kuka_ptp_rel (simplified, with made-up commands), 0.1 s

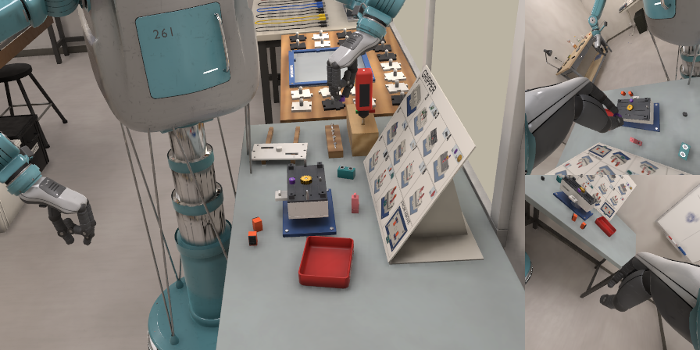R joints 50 73 -74 98 103 -37 -48, 413 -342 952, 0 0 -100, 58 82 0, 10, tips 15 29 125, 15 64 125, 7 44 74. L joints 15 61 -9 117 96 -82 -43, 346 280 1071, -6 -4 -100, -24 97 -3, 1, tips 15 -35 125, 16 -60 126, 6 -44 70. Torso joints 436. Base. Camera 1409 -335 1599, -80 31 -51, 40 91 -9

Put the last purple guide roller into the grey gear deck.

R: PTP_REL {A1 0.01, A2 0.01, A3 -0.01, A4 0.04, A5 -0.04, A6 0.01, A7 0.05}
R: GRIP(10.0)
L: PTP_REL {A1 1.09, A2 -2.93, A3 -3.25, A4 -0.78, A5 -3.93, A6 1.28, A7 0.68}
L: GRIP(0.0)
